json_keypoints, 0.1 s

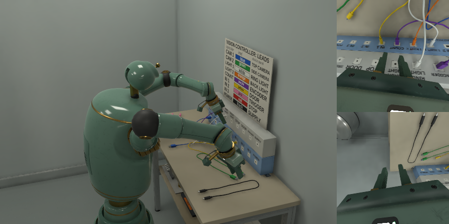R 409 -429 1017, 41 10 -91, -24 97 0, 31. L 611 122 965, 45 -11 -89, 24 97 0, 31. Base. Camera -135 -1414 1766, 25 88 -40, 96 -28 -3
{"right": {"points": [359.3, -441.1, 1125.6, 414.9, -453.2, 1017.0, 402.6, -404.1, 1016.9]}, "left": {"points": [557.7, 135.1, 1071.3, 617.2, 146.7, 964.6, 605.1, 97.6, 964.6]}, "base": [0.0, 0.0, 0.000]}

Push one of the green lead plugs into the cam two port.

{"right": {"points": [359.2, -441.0, 1125.6, 414.9, -453.1, 1017.0, 402.6, -404.1, 1017.0]}, "left": {"points": [549.9, 81.5, 1046.8, 613.2, 77.8, 941.8, 590.4, 32.6, 941.9]}, "base": [0.2, 0.0, 0.000]}
